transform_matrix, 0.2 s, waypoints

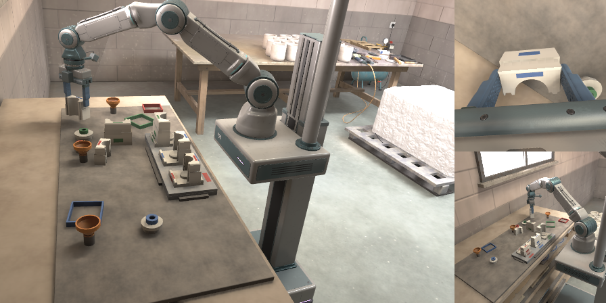R 658 -265 102, 0 0 -100, -66 75 0, 75. Base. Camera 698 1132 614, -38 -81 -45, -92 38 10
matrix: -0.753 -0.658 -0.001 0.658 -0.658 0.753 0.001 -0.265 0.000 0.002 -1.000 0.102; gripper: 0.075
base: 0.000 0.000 0.000

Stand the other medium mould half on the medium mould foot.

matrix: -0.570 -0.822 -0.001 0.633 -0.822 0.570 0.001 -0.225 0.000 0.002 -1.000 0.153; gripper: 0.064
